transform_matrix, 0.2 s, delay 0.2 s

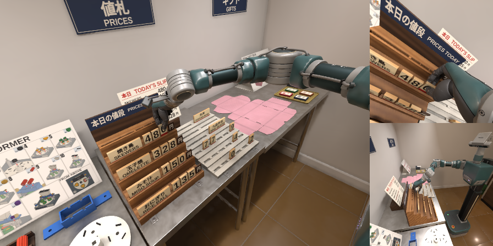R 651 39 166, 9 2 -100, 100 -1 9, 3, tips 15 37 124, 24 55 125, 6 56 125, -10 42 56, -22 41 51. Base. Camera 152 292 519, 68 -49 -54, -63 -77 -9
matrix: 0.007 0.996 0.089 0.651 1.000 -0.009 0.018 0.039 0.019 0.089 -0.996 0.166; gripper: 0.003; thumb: 0.015 0.037 0.124; index: 0.024 0.055 0.125; middle: 0.006 0.056 0.125; ring: -0.010 0.042 0.056; little: -0.022 0.041 0.051
base: 0.000 0.000 0.000

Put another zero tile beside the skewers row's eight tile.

matrix: 0.007 0.996 0.090 0.648 1.000 -0.008 0.019 0.039 0.019 0.090 -0.996 0.166; gripper: 0.000; thumb: 0.017 0.052 0.118; index: 0.022 0.046 0.122; middle: 0.005 0.050 0.122; ring: -0.011 0.042 0.056; little: -0.021 0.040 0.051
